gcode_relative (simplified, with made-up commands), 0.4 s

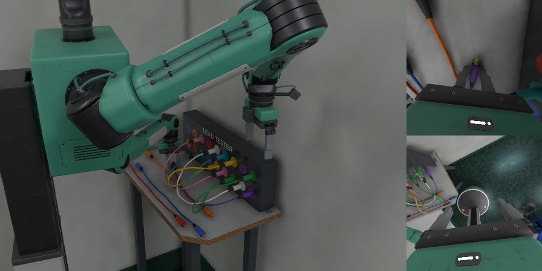R 489 -108 1220, 0 0 -100, 0 -100 0, 110. L 412 571 816, 8 -1 -100, 98 -17 8, 30. Base. Camera 20 -1059 1738, 28 86 -42, 95 -31 0

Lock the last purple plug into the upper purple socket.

T2 G91 G1 X-0.3 Y0.4 Z-0.4 A-0.1 B0.1 C0.0 S0.3
